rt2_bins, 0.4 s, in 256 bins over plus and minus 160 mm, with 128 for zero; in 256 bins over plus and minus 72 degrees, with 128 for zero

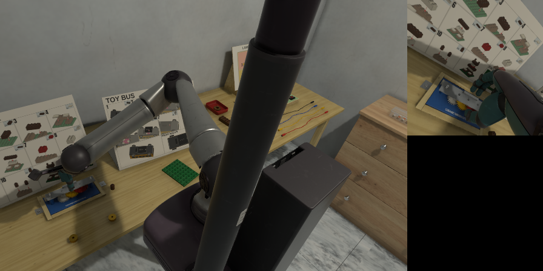R 518 219 857, 2 -1 -100, 100 -7 2, 36, tips 15 21 124, 24 73 125, 6 73 125, -10 41 66, -22 39 59. Base. Camera -192 380 1621, 53 -59 -61, -66 -74 14

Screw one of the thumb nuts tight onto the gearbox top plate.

0 67 152 108 128 129 130 159 128 128 128 128 128 128 128 128 128 128 128 128 128 128 128 128 128 128
